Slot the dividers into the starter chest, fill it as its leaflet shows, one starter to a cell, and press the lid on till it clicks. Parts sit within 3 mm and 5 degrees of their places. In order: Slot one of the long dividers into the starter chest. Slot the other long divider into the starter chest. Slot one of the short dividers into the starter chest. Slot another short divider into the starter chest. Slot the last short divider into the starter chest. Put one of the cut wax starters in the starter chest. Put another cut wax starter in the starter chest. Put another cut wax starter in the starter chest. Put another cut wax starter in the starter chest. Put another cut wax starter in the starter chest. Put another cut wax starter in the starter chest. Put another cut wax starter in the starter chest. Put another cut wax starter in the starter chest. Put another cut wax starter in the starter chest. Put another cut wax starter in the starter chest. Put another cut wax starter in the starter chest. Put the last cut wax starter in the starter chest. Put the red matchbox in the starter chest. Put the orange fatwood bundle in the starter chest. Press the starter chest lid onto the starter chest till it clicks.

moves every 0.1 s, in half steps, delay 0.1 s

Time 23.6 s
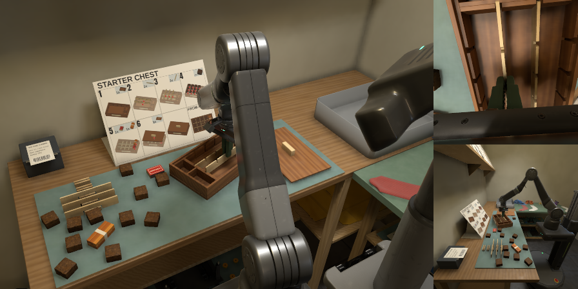C537 R507711515500600500425500566003e509589447

R501522498
R499518497
hold
R499504497
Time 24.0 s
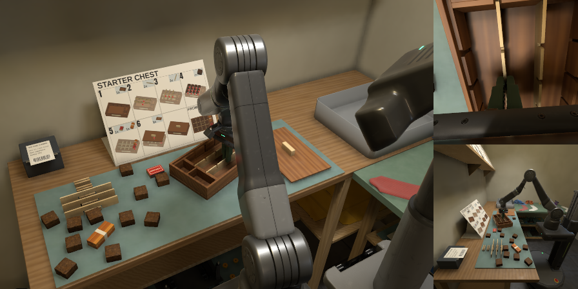C537 R507716515500600500425500566003e508591450

hold
hold
R499504497500500500511
hold
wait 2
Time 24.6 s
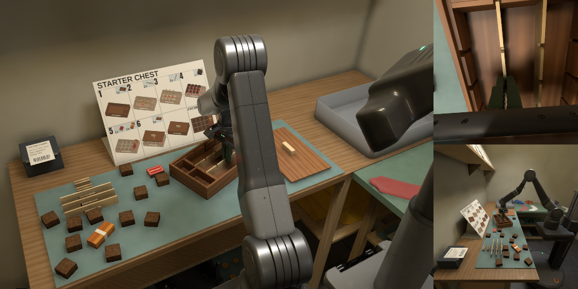C537 R507716515500600500425500566005e508591450

hold
hold
R501490498
R501480498
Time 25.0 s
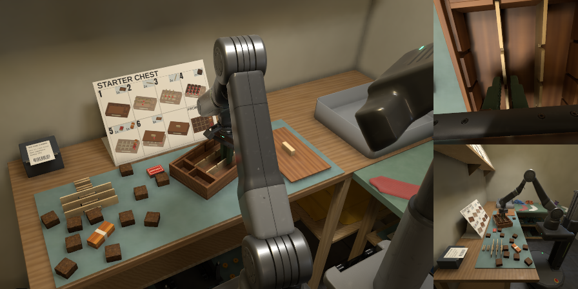C537 R507716515500600500425500566014e508591450

R499462497500500500508
R497444497
R482440491
R459452480500502500500
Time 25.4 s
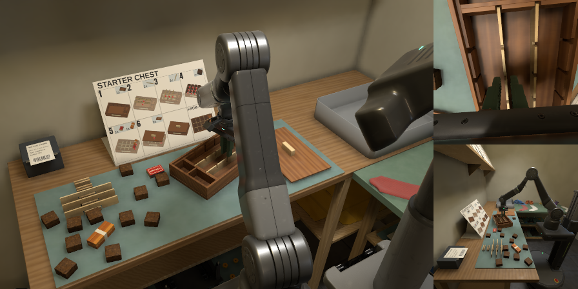C537 R506707515500600500425500566017e509588446

R433464468500504500500
R415472459500504500500
R404478454500506500500
R400484455500508500500
